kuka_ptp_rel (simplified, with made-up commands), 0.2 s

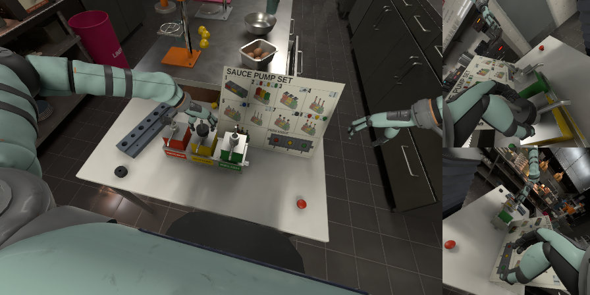R joints 35 69 -29 97 129 -86 -25, 440 -299 288, 0 0 -100, 26 97 0, 44, tips 12 11 105, 18 67 106, 3 67 106. L joints 70 65 -91 101 115 -35 -27, 443 178 192, 0 1 -100, -32 95 1, 55, tips 13 -6 105, 20 -73 106, 6 -73 106. Torso joints 386. Base. Head 14 57. Camera 69 17 704, 52 13 -85, 24 -97 0

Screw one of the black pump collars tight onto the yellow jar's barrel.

R: PTP_REL {A1 0.06, A2 0.05, A3 0.00, A4 0.10, A5 0.00, A6 0.00, A7 0.12}
R: GRIP(44.2)
L: PTP_REL {A1 4.27, A2 1.24, A3 -6.87, A4 5.60, A5 -27.55, A6 7.69, A7 35.17}
L: GRIP(55.6)
